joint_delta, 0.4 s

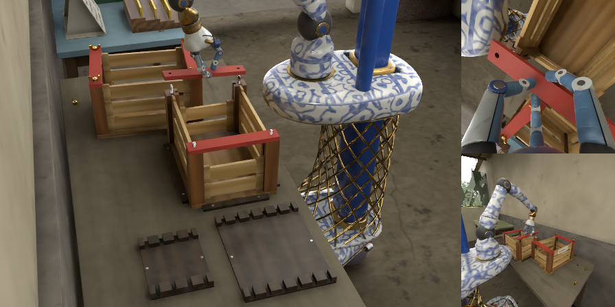R joints -8 21 -5 106 3 72 2, 415 27 1040, -31 0 -95, 95 0 -31, 28, tips 0 -12 142, 25 8 146, -26 9 146. Torso joints 578. Base. Camera 805 1665 1953, -22 -77 -59, -96 27 0

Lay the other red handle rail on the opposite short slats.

R500511500494501507504485t500501499i482496493m518496494 B500500500
